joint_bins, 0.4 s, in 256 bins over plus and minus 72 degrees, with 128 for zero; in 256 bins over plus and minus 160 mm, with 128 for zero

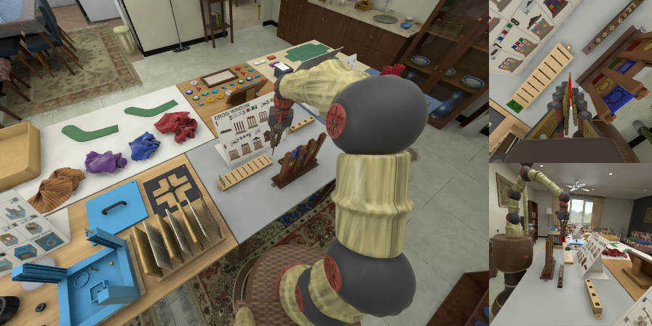R joints -6 10 27 87 1 58 15, 572 61 245, 0 1 -100, -17 -99 -1, 3. Torso joints 192. Base. Camera 5 193 877, 58 1 -81, 1 -100 0

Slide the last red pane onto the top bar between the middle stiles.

142 126 121 123 128 141 160 0 128 128 128 128
